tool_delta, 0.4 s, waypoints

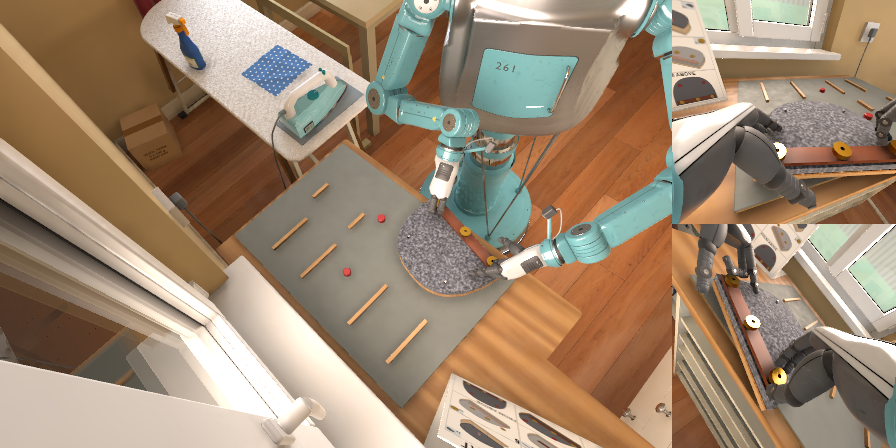R 159 977 565, 0 100 0, -46 0 -89, 28, tips 16 25 124, 24 68 126, 6 68 125. L 256 986 407, -47 72 51, 70 -5 71, 71, tips 15 13 123, 15 -104 124, 6 -43 74. Base. Camera 1043, -11 88 47, 99 12 0

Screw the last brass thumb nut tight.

R501500500500500396507t499497500i500504500m500503500 L493503508498501499501t500500500i500498499m500498505 B500500500
